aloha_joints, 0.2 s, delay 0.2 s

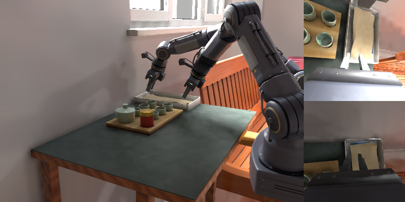R joints -15 55 -19 56 -25 47 13, 729 -216 87, 46 -21 -86, 0 -97 24, 22. L joints -50 57 -7 78 -37 28 77, 533 -212 84, 52 -29 -81, 0 -94 34, 27. Torso joints 383. Base. Camera 31 1024 411, 47 -84 -27, -87 -49 0
[-0.866, 0.994, -0.124, 1.360, -0.642, 0.493, 1.347, 0.25, -0.265, 0.968, -0.325, 0.970, -0.444, 0.821, 0.228, 0.20, 0.383, 0.000, 0.000, 0.000]

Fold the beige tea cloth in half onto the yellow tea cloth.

[-0.909, 0.915, -0.128, 1.422, -0.635, 0.526, 1.363, 0.27, -0.313, 0.877, -0.339, 1.065, -0.456, 0.832, 0.244, 0.26, 0.383, 0.000, 0.000, 0.000]
